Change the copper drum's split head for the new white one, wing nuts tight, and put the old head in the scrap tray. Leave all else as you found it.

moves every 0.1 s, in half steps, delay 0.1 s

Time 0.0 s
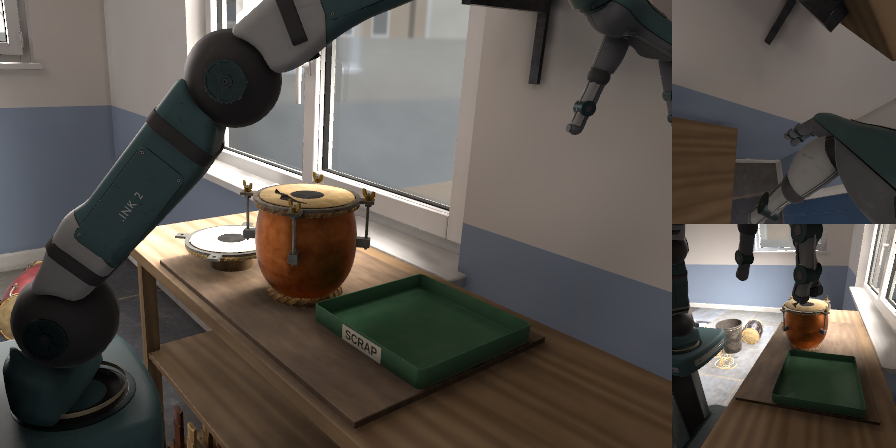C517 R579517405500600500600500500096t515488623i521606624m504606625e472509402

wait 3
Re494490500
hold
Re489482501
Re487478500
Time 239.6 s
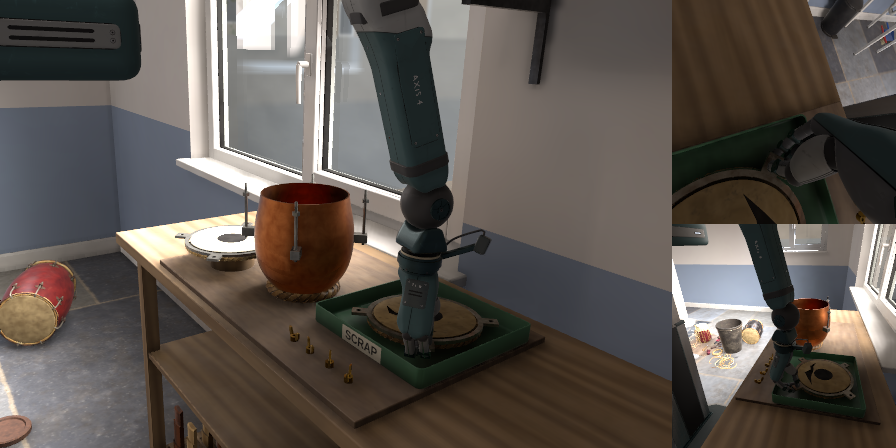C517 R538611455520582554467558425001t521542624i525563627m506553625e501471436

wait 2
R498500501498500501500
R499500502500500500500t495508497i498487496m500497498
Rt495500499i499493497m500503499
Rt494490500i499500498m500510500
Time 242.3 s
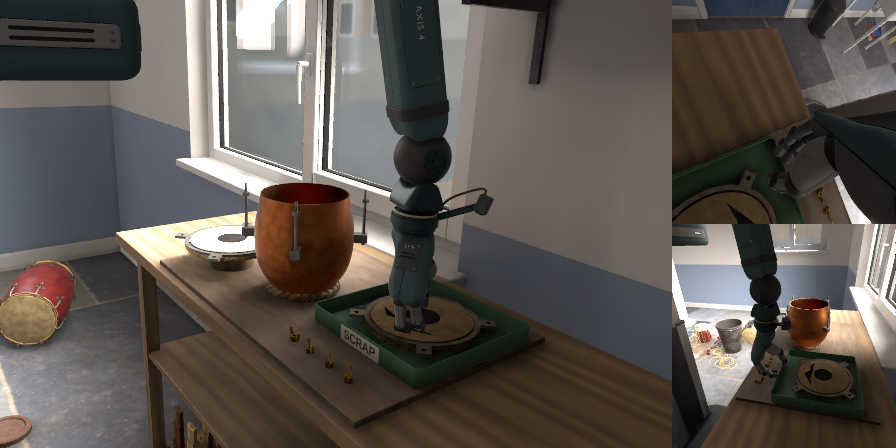C517 R533593443523582552461557428022t515528624i524566625m506565625e502449429

R451496523506502481500
R404492546515504465500
R377490554521504458500
R374490549527504460500
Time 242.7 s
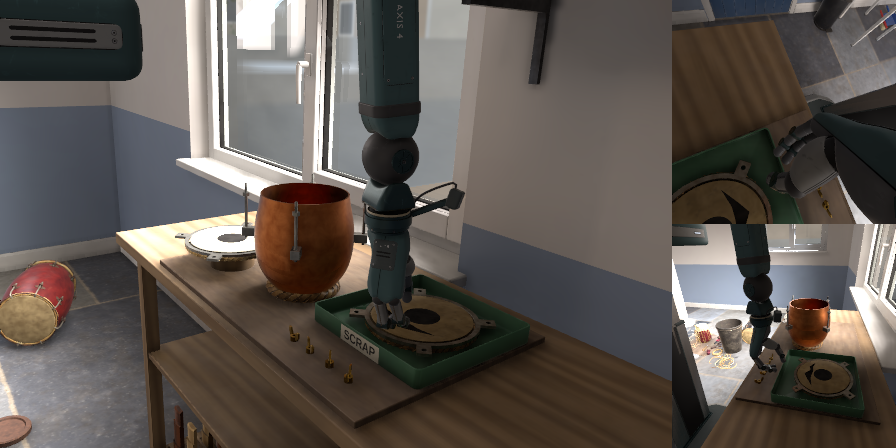C517 R524592448533576556468565431022t515528624i524566625m506565625e500446435

R378492550532500464500
R384494556535494467500
R391498569535488473500
R394502578536482480500
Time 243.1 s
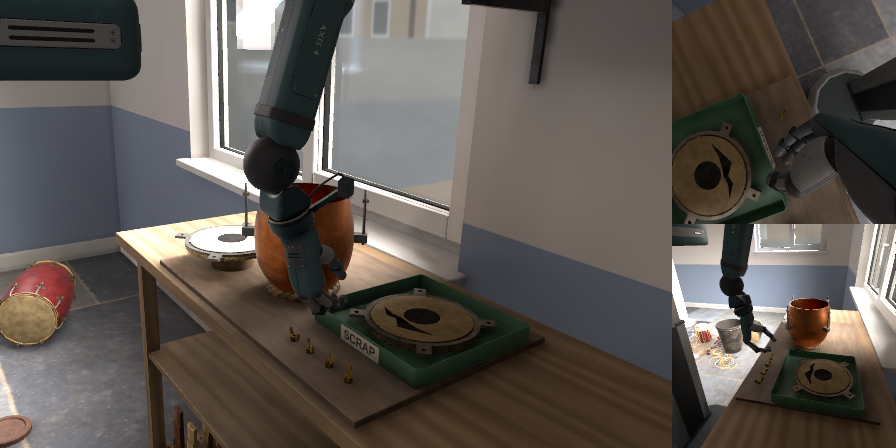C517 R497589461551548572490586450022t515528624i524566625m506565625e488457457

R397504581536478484500
R399506582535474488500
R397510577533472494500
R395514575530472497500
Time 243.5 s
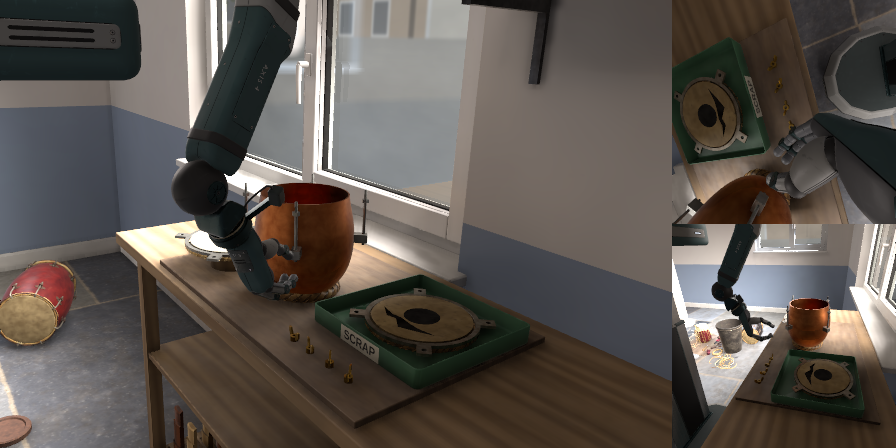C517 R479589476544526586505595469022t515528624i524566625m506565625e474468471

R398522573525470499500
R402532572518470501500
R407544570512470502500
R412550569506470502500
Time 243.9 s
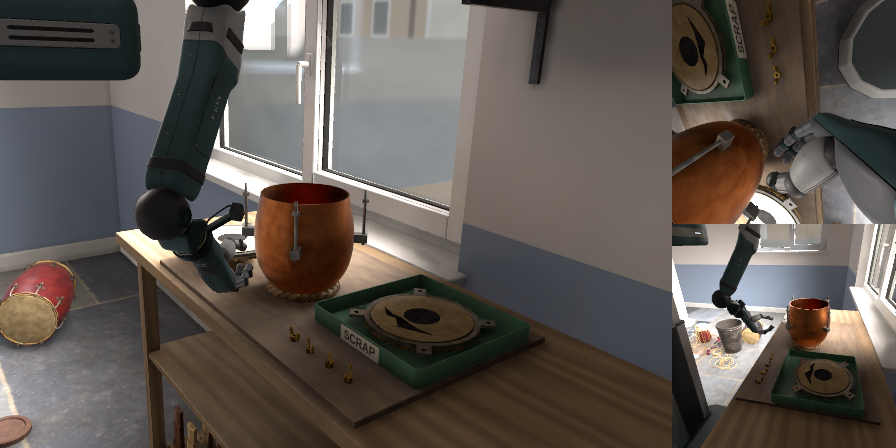C517 R458592491525509596510599489022t515528624i524566625m506565625e452480481

R420550570502472501500
R433546569500476500500
R456538568500484500500
R480528565
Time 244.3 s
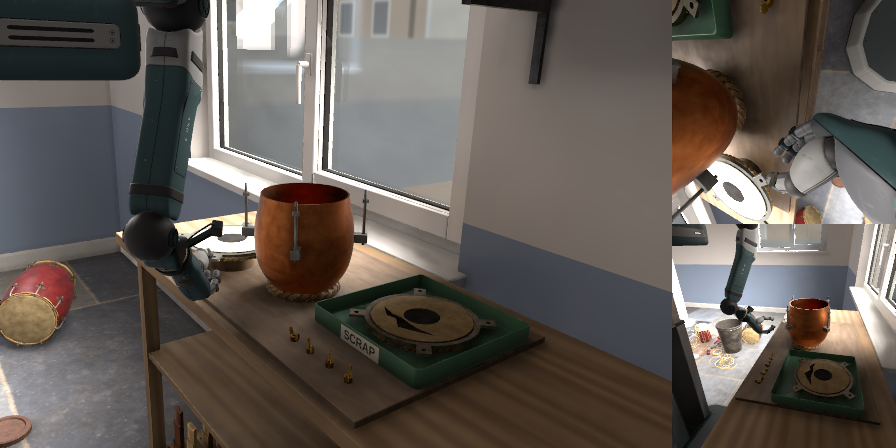C517 R442602505506505600512599494022t515528624i524566625m506565625e436487483

R493516542498496499500
R497504516498498499500
hold
hold
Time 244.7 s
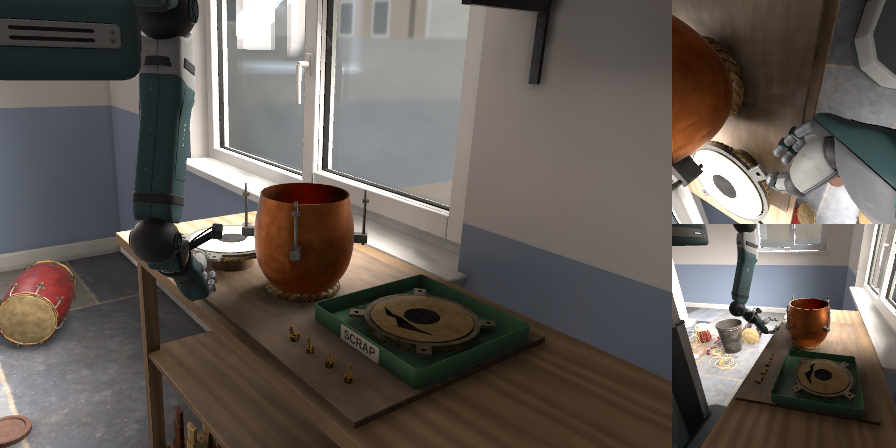C517 R439606514503506600512599494022t515528624i524566625m506565625e433488484

hold
hold
R501502498
R503502497
R503502497
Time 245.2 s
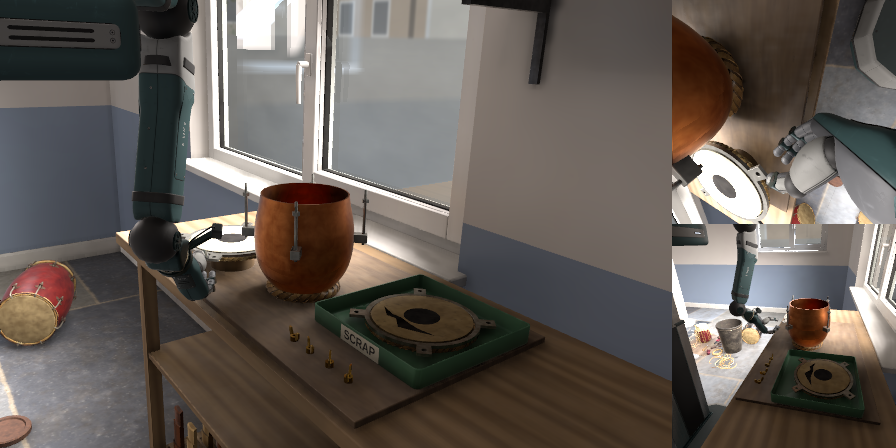C517 R439606514503506600512599494022t515528624i524566625m506565625e433488484

hold
R501500498
hold
R499498502
R500498521
R502500542
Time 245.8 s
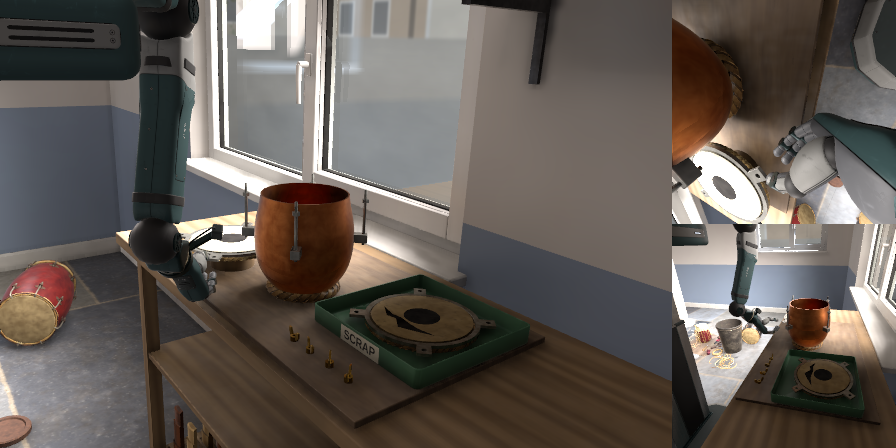C517 R439606514503506600512599494022t515528624i524566625m506565625e433489483

R502500549
R501500544
R501500532
R500500521
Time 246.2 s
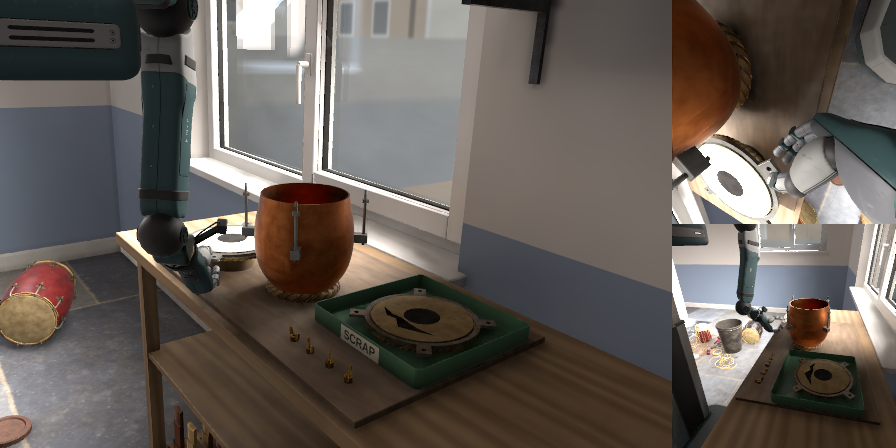C517 R439606523502506600512599494022t515528624i524566625m506565625e432487484

R501498511500500500500
hold
hold
hold
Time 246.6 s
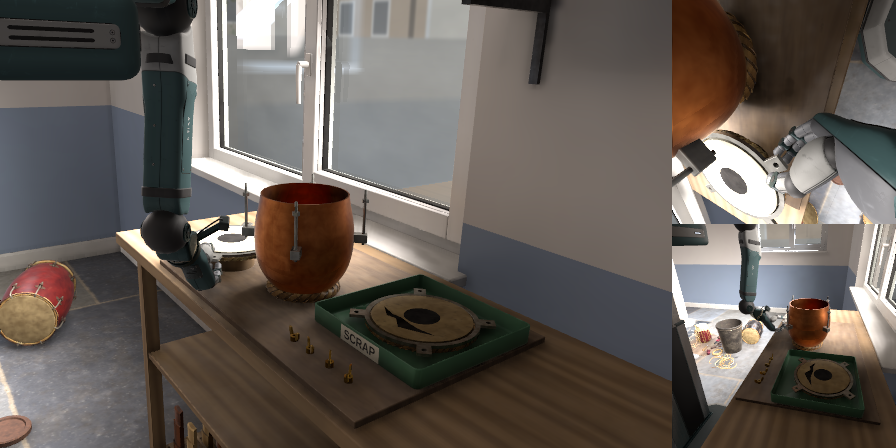C517 R439606526502506600512599494022t515528624i524566625m506565625e432487484

Rt501505500i500496500m500496500
hold
Ri500496500m500495500
Rt500504500i500495500m500495500
Rt500504500m500495500
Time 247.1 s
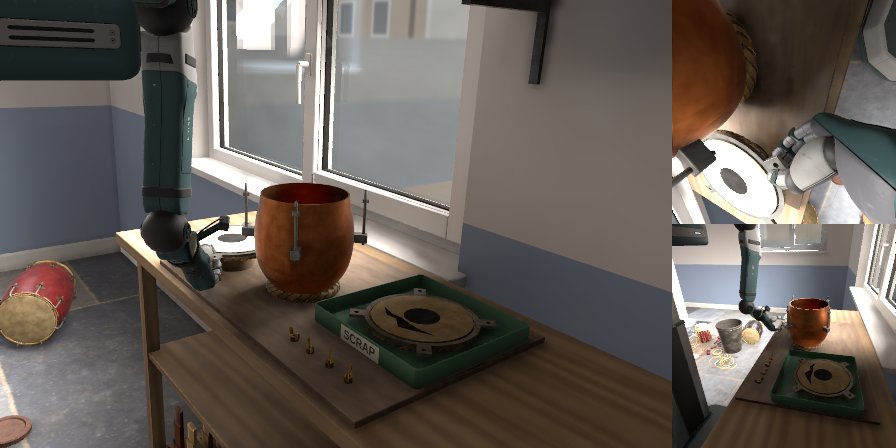C517 R439606526502506600512599494013t515533624i524562625m506561625e432487484

Ri500495500m500495500
Rt500504500i500495500m500495500
Rt500504500i500499500m500495500
R500500500t500504500m500495500
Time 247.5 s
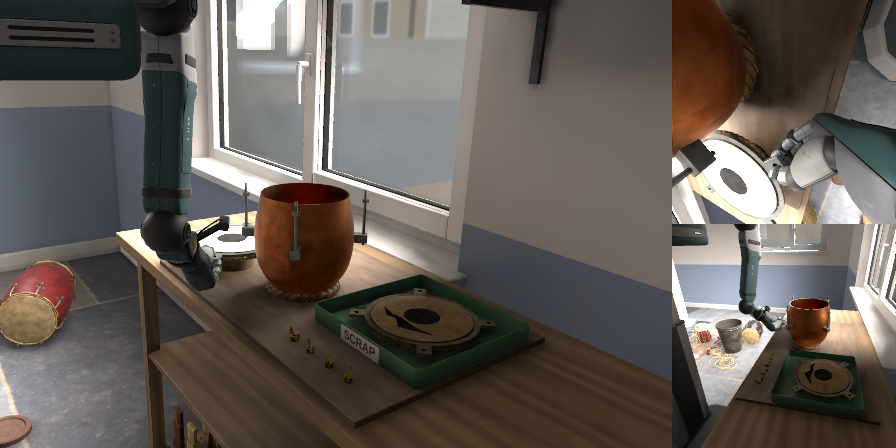C517 R439606526502506600512599494004t515537624i524557626m506555626e432487484

Rt500507498i499495498m500497498
Rt503526488i497484494m499487492
Rt506541474i495476489m498479486
Rt507545468i493474487m498476484
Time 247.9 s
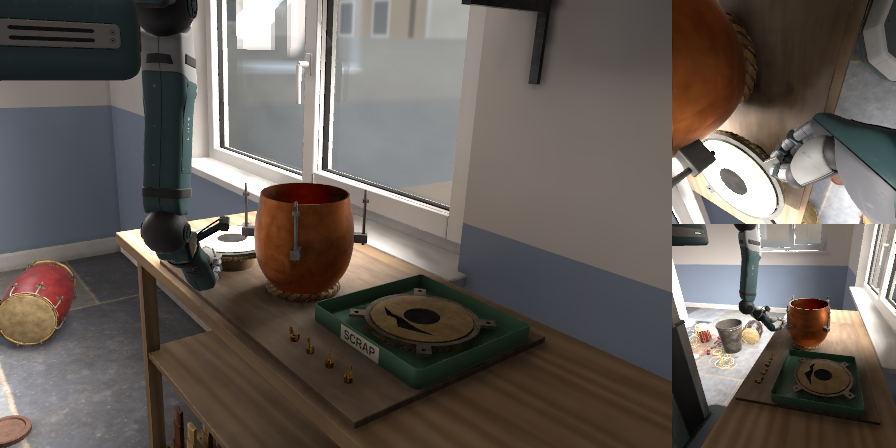C517 R439606526502506600512599494000t517540624i525555625m506553625e432487484

Rt505544469i493474486
Rt504539475i495476488m498478486
Rt503537476i494477488m498479487
Rt503538475
Rt503539474i494477488
R498498499504500499500
R498494499509500499500t504543469i493475486m497477484
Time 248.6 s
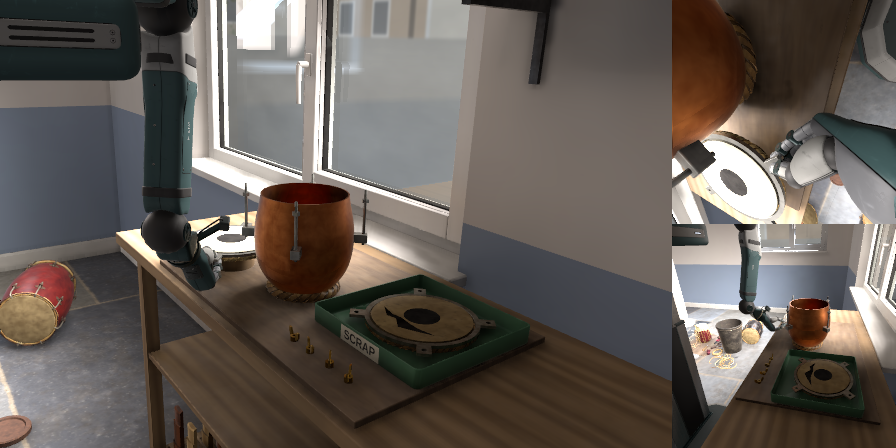C517 R440606526502506600512599494000t518542623i525555625m507553625e432487484

R500490500513500498500t504543470
R499482504518500497500i493474486
R496472507518498497500m497477485
R493460510517498499500
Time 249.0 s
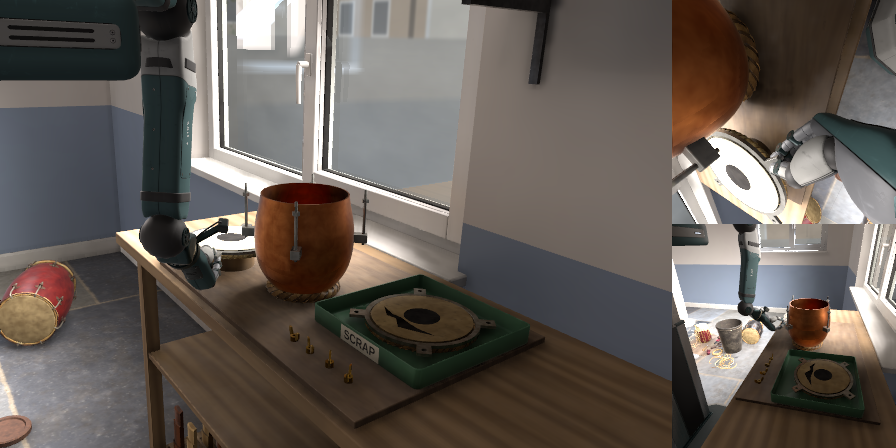C517 R439604526502497600513599502000t518541623i524555625m506553624e432488484

R490450512515498498500
R490444512511498499500t503546468i494476487
R491438514509498499500
R494436513506498500500
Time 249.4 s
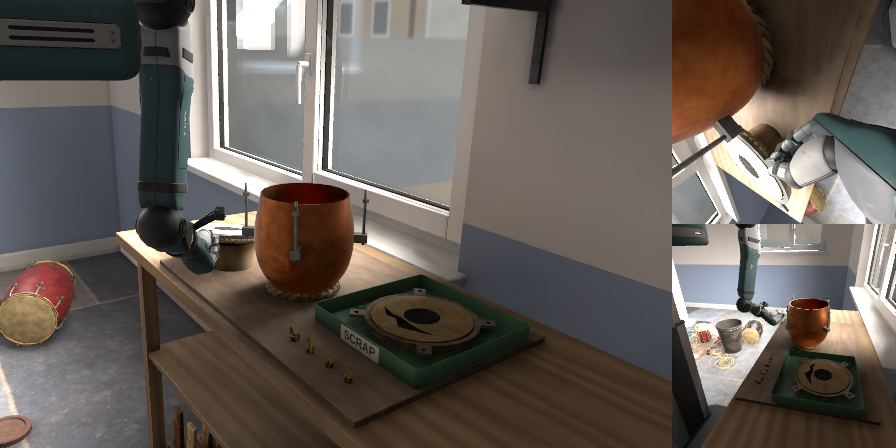C517 R438593529500491600513599509000t518539624i524554625m506553624e431480486

R496448507
R499472504
hold
R500498500
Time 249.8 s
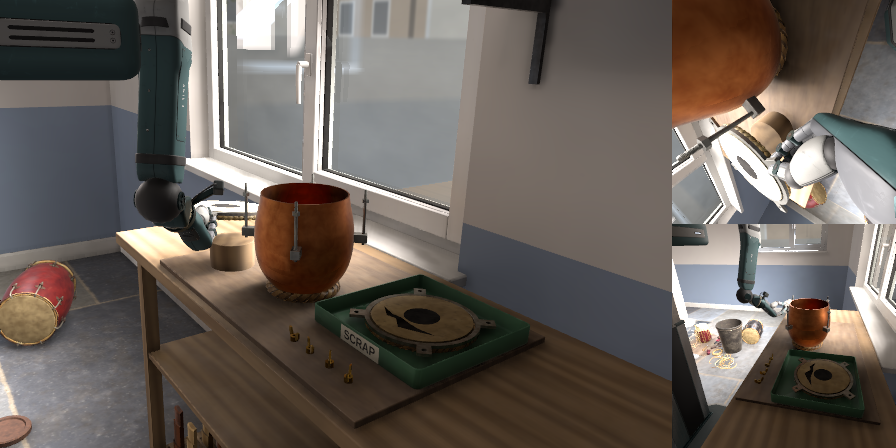C517 R437585530500490600513599510000t518539624i524554625m506553624e430474487

hold
R498480499
R498444501
R496414505504498499500
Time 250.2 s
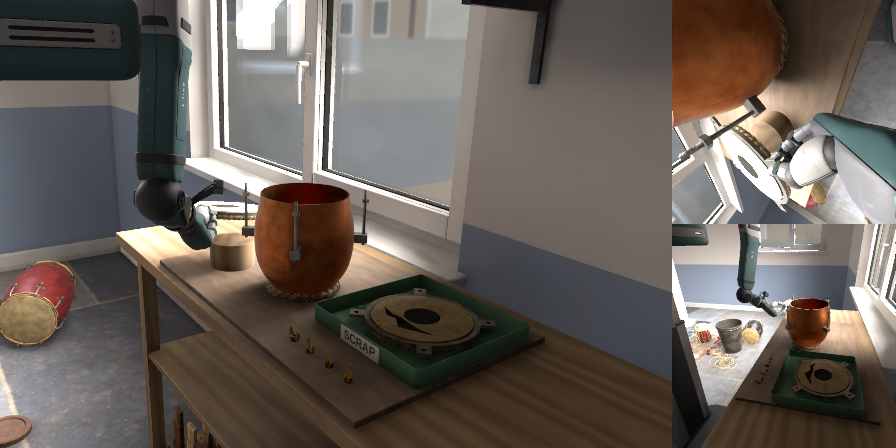C517 R437584530500490600513599510000t518539624i524554625m506553625e430473487

R494404505
R498404501
R505406497504502499500t502547468m498478486
R519414487504504499500
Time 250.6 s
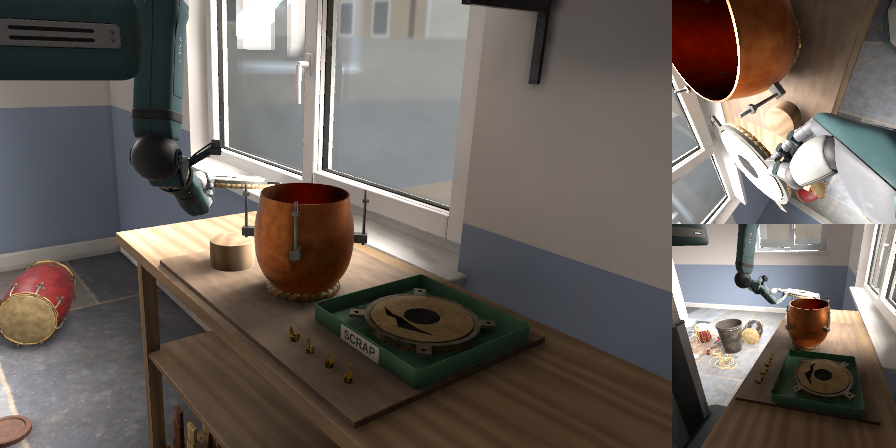C517 R436565531499491600513599510000t518539624i524554625m506553625e430454487

R534428471502508499500
R546444458502512501500
R555464450502516501500
R559480445502516499500
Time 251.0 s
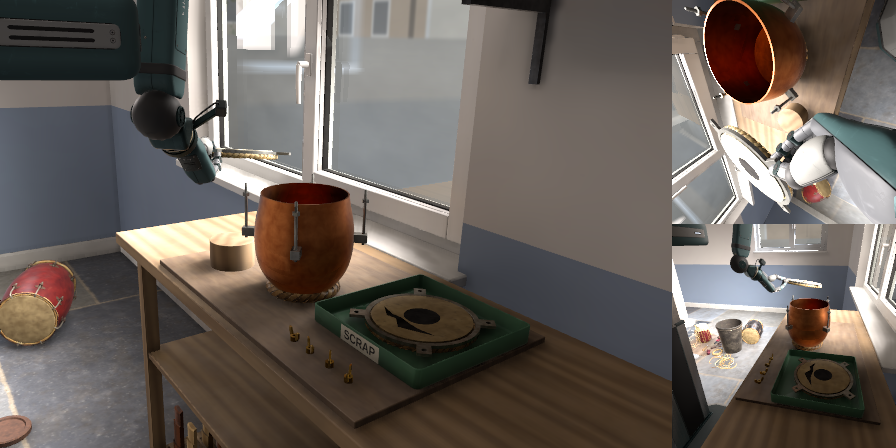C517 R443549524506492600514599507000t517539624i523554625m506553625e436437482

R559492439502516499500
R554496439502518501500
R547500441502516501500
R544502446502514501500t502547468i495477488
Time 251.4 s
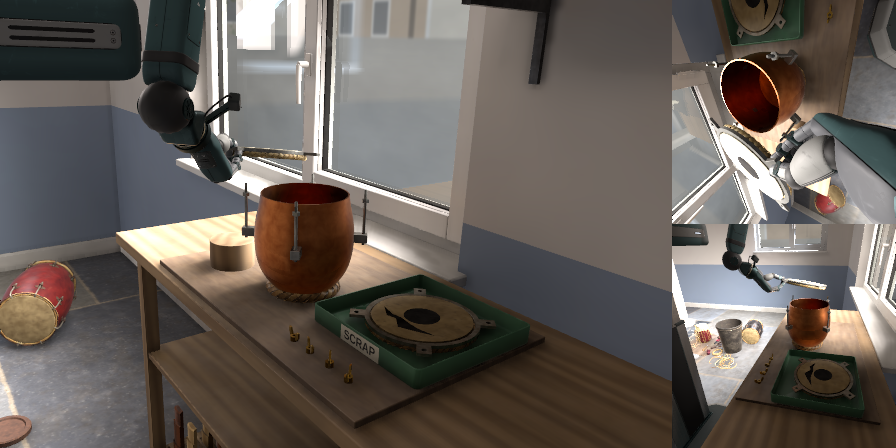C517 R454548513516493598514599504000t517539624i523554625m506553625e443437481

R539506455500514500500
R535508463500512500500
R529508467500510500500
R520506475500508500500
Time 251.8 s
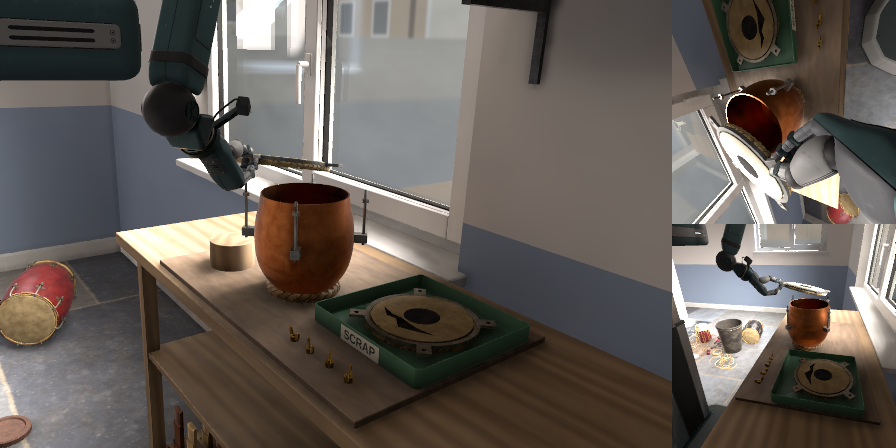C517 R462549503526496597514599501000t516539624i523554625m506553625e451439479

R512504487
hold
R500498500505500497500
hold
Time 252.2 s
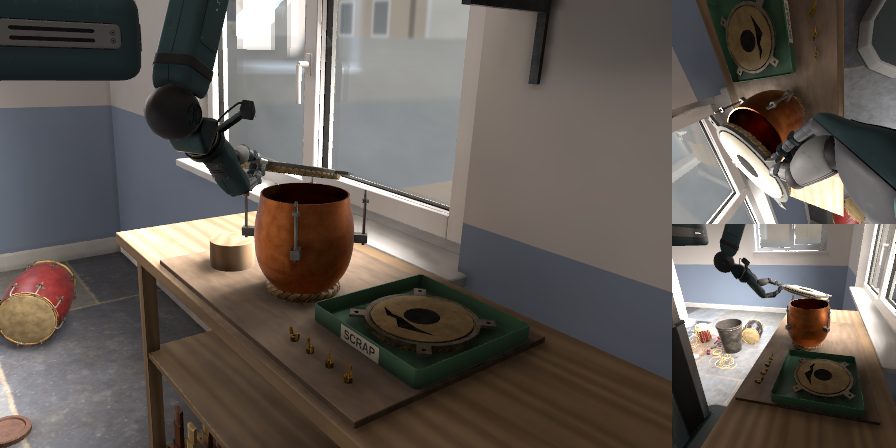C517 R465550500529497596513599499000t516539624i523554625m506553625e454440478

hold
R499498502
R499498502505500497500
R497498503t501547468i495477488
